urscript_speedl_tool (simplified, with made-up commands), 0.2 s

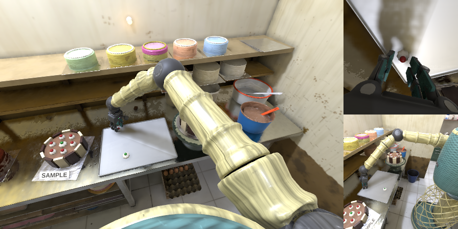R -383 778 703, -19 98 10, -46 0 -89, 41. Base. Camera 1640, 0 69 73, 100 0 0

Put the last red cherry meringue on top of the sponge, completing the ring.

speedl(in_tool([0.000, -0.001, 0.049, 0.00, 0.00, 0.00]), a=5)
rq_move(161)
set_base([0.000, 0.000, 0.00])
